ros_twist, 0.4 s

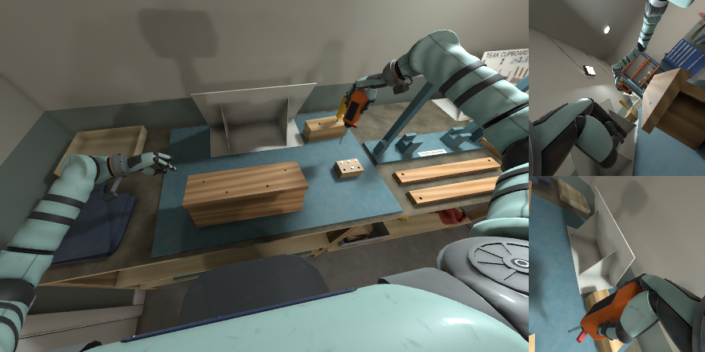R 553 -399 247, -1 -1 -100, 83 56 -1, 35, tips 13 12 104, 19 60 105, 1 60 106. L 472 202 149, 14 -63 -77, -16 75 -64, 0, tips 18 -37 68, 14 -40 104, 5 -36 63. Base. Head -10 52. Camera 103 -14 596, 55 -11 -83, -17 -98 1

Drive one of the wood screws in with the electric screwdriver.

right_twist: {linear: {x: -0.149, y: -0.033, z: -0.015}, angular: {x: 0.01, y: 0.00, z: 0.72}}
right_gripper: {position: 0.020}
right_thumb: {thumb_x: -0.002, thumb_y: 0.001, thumb_z: 0.000}
right_index: {index_x: 0.000, index_y: 0.000, index_z: 0.000}
right_middle: {middle_x: -0.001, middle_y: -0.002, middle_z: -0.003}
left_twist: {linear: {x: 0.000, y: 0.000, z: 0.000}, angular: {x: 0.00, y: 0.00, z: 0.00}}
left_gripper: {position: 0.000}
left_thumb: {thumb_x: 0.000, thumb_y: 0.000, thumb_z: 0.000}
left_index: {index_x: 0.000, index_y: 0.000, index_z: 0.000}
left_middle: {middle_x: 0.000, middle_y: 0.000, middle_z: 0.000}
cmd_vel: {linear: {x: 0.000, y: 0.000}, angular: {z: 0.000}}
head: {pan: 0.00, tilt: 0.00}
